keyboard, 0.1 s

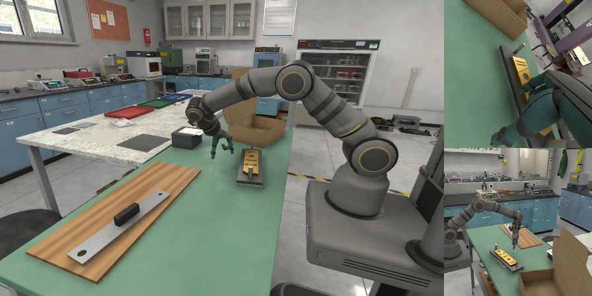R 11 350 777, 2 100 0, 86 -2 51, 50, tips 13 -4 105, 13 82 105, 5 36 62. Base. Camera 1224, 1 39 92, 100 -2 0

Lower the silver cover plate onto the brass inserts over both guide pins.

> a11 s13 q6 x1
